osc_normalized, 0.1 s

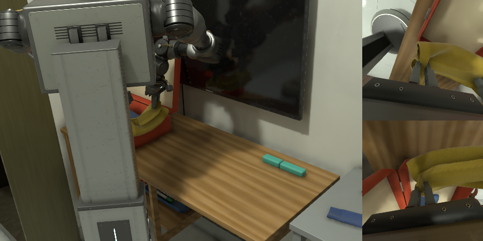R 530 -139 922, 16 15 -98, -82 58 -4, 10. L 385 -19 922, -6 -19 -98, 84 -54 5, 12. Base. Camera -1286 -234 1727, 90 -1 -44, -4 -100 -7

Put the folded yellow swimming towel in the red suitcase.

[0.042, 0.015, 0.000, -0.004, -0.010, -0.045, 0.87, 0.060, 0.033, -0.001, 0.011, 0.004, -0.043, 0.87, 0.000, 0.000, 0.000]
